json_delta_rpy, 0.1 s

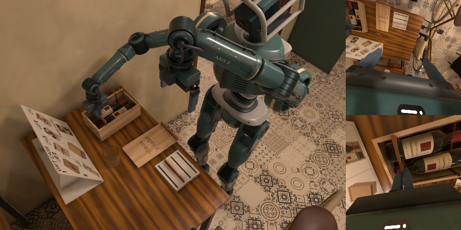R 536 -427 871, 0 -1 -100, -100 -6 0, 5. L 475 78 1420, 0 0 -100, 0 100 0, 110. Base. Camera 848 471 2025, -41 -45 -79, -77 64 4

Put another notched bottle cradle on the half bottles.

{"right": {"position": {"x": 0.0, "y": 0.0, "z": -0.7}, "grip": 0.00}}
